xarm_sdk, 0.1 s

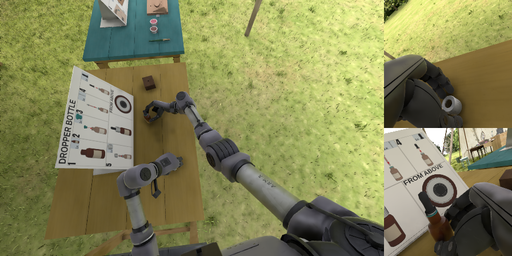R 605 107 39, -27 83 -49, 91 38 14, 25, tips 15 24 125, 22 66 126, 5 63 125, -12 43 56, -28 40 51. L 314 46 19, 0 0 -100, -33 94 0, 38, tips 15 -21 124, 23 -73 125, 5 -73 125, -11 -40 66, -27 -38 60. Base. Camera 214 -16 747, 35 -10 -93, -28 -96 0
right.set_servo_cartesian([605.2, 106.8, 38.8, 164.4, -59.1, 126.2])
right.set_gripper_position(223)
right.move_thumb(15.1, 24.3, 124.6)
right.move_index(22.1, 65.6, 126.0)
right.move_middle(5.0, 63.3, 125.0)
right.move_ring(-11.8, 43.1, 55.9)
right.move_little(-27.7, 39.8, 50.6)
left.set_servo_cartesian([314.5, 46.0, 19.4, 179.7, -0.1, -160.6])
left.set_gripper_position(335)
left.move_thumb(15.3, -20.5, 124.3)
left.move_index(22.9, -73.4, 125.3)
left.move_middle(5.0, -73.5, 125.1)
left.move_ring(-11.3, -40.1, 66.1)
left.move_little(-27.0, -37.5, 59.5)
base.move(0.0, 0.0, 0.0)

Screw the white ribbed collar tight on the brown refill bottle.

right.set_servo_cartesian([603.9, 106.0, 35.9, 164.3, -58.9, 126.3])
right.set_gripper_position(90)
right.move_thumb(16.5, 55.1, 113.7)
right.move_index(20.1, 44.7, 118.8)
right.move_middle(5.0, 53.5, 121.2)
right.move_ring(-11.7, 42.9, 55.8)
right.move_little(-27.4, 39.7, 50.9)
left.set_servo_cartesian([314.1, 45.9, 19.6, 179.7, 0.0, -160.6])
left.set_gripper_position(317)
left.move_thumb(15.3, -22.5, 124.3)
left.move_index(22.9, -71.4, 125.3)
left.move_middle(5.0, -72.5, 125.1)
left.move_ring(-11.3, -39.3, 66.2)
left.move_little(-27.0, -37.5, 60.3)
base.move(0.0, -0.1, 0.0)
